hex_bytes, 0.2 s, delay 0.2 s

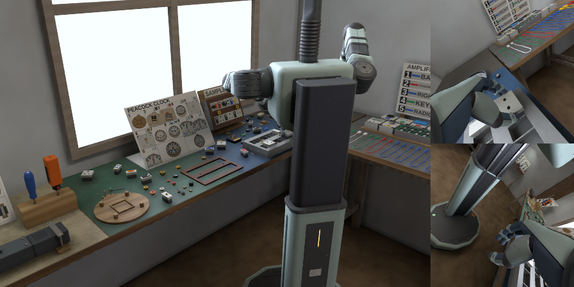R 474 687 1639, 0 100 0, -77 0 -64, 25, tips 12 20 105, 20 58 106, 6 58 106, -8 34 56. L 354 732 1807, 24 94 -24, -74 1 -67, 40, tips 13 -11 105, 20 -64 105, 6 -64 105, -8 -36 47. Base. Camera 800, -1 40 92, 100 2 0

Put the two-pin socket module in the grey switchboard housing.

800800800800800800B028008008008008008008008008008008008007EC80481A8028557FCB22800800800800800800800800800800800800800800800
